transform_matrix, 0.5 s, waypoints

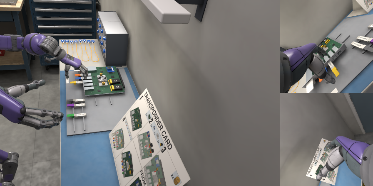R 421 -356 414, 86 43 -27, 35 -89 -30, 96, tips 15 -12 123, 21 106 124, 4 106 125, -13 107 122. L 503 235 78, 11 7 -99, -97 22 -10, 86, tips 15 4 125, 24 -97 125, 6 -97 125, -10 -40 66. Base. Camera 487 -845 815, 28 74 -61, 96 -27 11
right matrix: 0.366 0.347 0.864 0.421 -0.171 -0.887 0.429 -0.356 0.915 -0.304 -0.265 0.414; gripper: 0.096; thumb: 0.015 -0.012 0.123; index: 0.021 0.106 0.124; middle: 0.004 0.106 0.125; ring: -0.013 0.107 0.122
left matrix: -0.209 -0.971 0.114 0.503 -0.974 0.217 0.069 0.235 -0.092 -0.097 -0.991 0.078; gripper: 0.086; thumb: 0.015 0.004 0.125; index: 0.024 -0.097 0.125; middle: 0.006 -0.097 0.125; ring: -0.010 -0.040 0.066
base: 0.000 0.000 0.000

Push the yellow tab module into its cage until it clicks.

right matrix: 0.366 0.347 0.863 0.421 -0.171 -0.887 0.429 -0.356 0.915 -0.305 -0.265 0.414
left matrix: 0.012 -0.994 0.107 0.500 -1.000 -0.012 -0.002 0.235 0.003 -0.107 -0.994 0.058; middle: 0.006 -0.098 0.126; ring: -0.010 -0.040 0.067
